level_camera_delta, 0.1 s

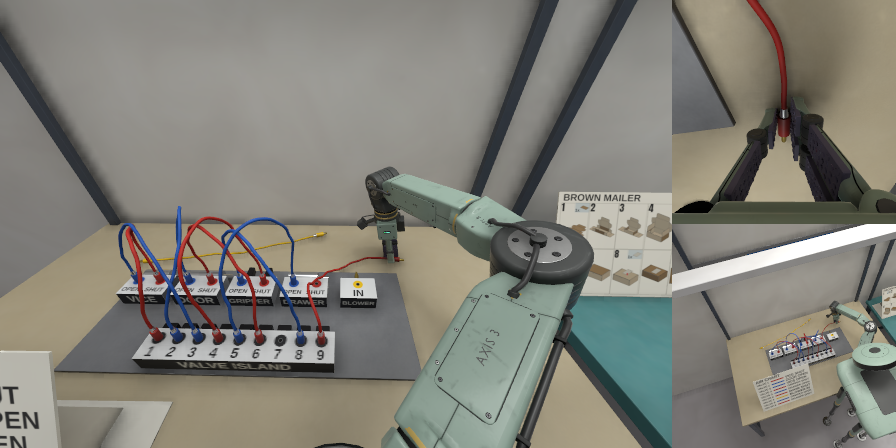R 170 493 541, 20 98 -4, 19 0 98, 14. Base. Camera 515, 0 57 82, 100 0 0

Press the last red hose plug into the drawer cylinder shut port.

R500502499499500500486 B500500500
